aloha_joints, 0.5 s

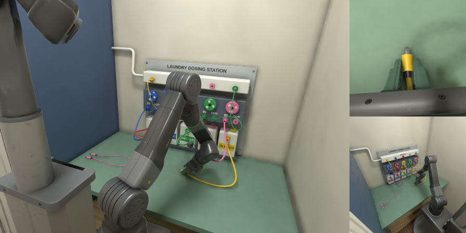R joints 19 48 89 47 55 -123, 525 -68 17, 19 57 -80, 95 -32 0, 16. Torso joints 416. Base. Camera -345 -300 663, 89 31 -35, 34 -94 4
[0.338, 0.830, 1.549, 0.823, 0.961, -2.142, 0.15, 0.416, 0.000, 0.000, 0.000]

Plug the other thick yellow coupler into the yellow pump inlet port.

[0.337, 0.790, 1.554, 0.807, 0.984, -2.110, 0.00, 0.416, 0.000, 0.000, 0.000]
